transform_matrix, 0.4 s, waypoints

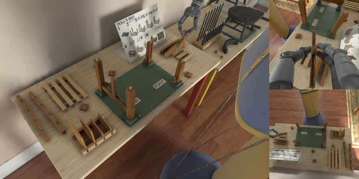R 468 -657 965, 5 68 -73, 100 -7 1, 12, tips 0 -18 176, 15 17 177, -15 16 178. Base. Camera 317 528 1694, 26 -59 -77, -91 -42 2
matrix: 0.042 0.998 0.052 0.468 0.733 -0.067 0.677 -0.657 0.679 0.010 -0.734 0.965; gripper: 0.012; thumb: 0.000 -0.018 0.176; index: 0.015 0.017 0.177; middle: -0.015 0.016 0.178
base: 0.000 0.000 0.000

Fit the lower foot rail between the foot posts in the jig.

matrix: -0.177 0.970 -0.166 0.495 0.714 0.243 0.656 -0.614 0.677 -0.003 -0.736 1.010; gripper: 0.000; thumb: 0.000 0.004 0.166; index: 0.015 0.000 0.171; middle: -0.015 0.000 0.171
